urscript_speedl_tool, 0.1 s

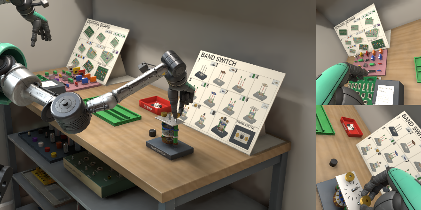R 65 535 1390, 0 100 -1, 30 1 95, 13, tips 15 33 124, 24 60 126, 6 62 125, -10 43 56, -22 41 51. L -479 397 1845, 0 100 0, -32 0 -95, 96, tips 15 12 123, 21 -106 124, 4 -106 125, -13 -107 122, -28 -104 102. Base. Camera 1525, 0 34 94, 100 -1 0

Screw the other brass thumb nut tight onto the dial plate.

speedl(in_tool([0.003, -0.004, 0.013, 0.00, 0.00, 0.00]), a=5) # right
rq_move(255) # right
set_thumb([0.000, -0.022, 0.006]) # right
set_index([0.002, 0.010, -0.001]) # right
set_middle([0.000, 0.000, 0.000]) # right
set_ring([0.000, 0.000, 0.000]) # right
set_little([0.000, 0.000, 0.000]) # right
speedl(in_tool([0.000, 0.000, 0.000, 0.00, 0.00, 0.00]), a=5) # left
rq_move(0) # left
set_thumb([0.000, 0.000, 0.000]) # left
set_index([0.000, 0.000, 0.000]) # left
set_middle([0.000, 0.000, 0.000]) # left
set_ring([0.000, 0.000, 0.000]) # left
set_little([0.000, 0.000, 0.000]) # left
set_base([0.000, 0.000, 0.00])
